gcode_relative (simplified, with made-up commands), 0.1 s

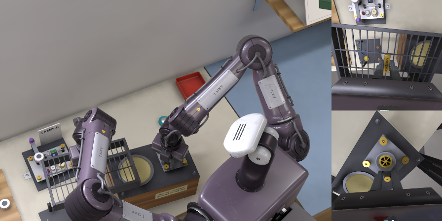R 357 -14 178, 0 0 -100, -93 -36 0, 21. L 485 215 245, 0 0 -100, -41 -91 0, 14. Base. Camera -233 713 1802, 38 -44 -82, -69 -72 7

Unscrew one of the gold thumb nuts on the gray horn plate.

T1 G91 G1 X-5.7 Y12.8 Z0.3
T2 G91 G1 X0.3 Y-0.5 Z0.0 A0.0 B0.0 C0.0 S0.0
M100 (base) 0.3 -0.3 0.0
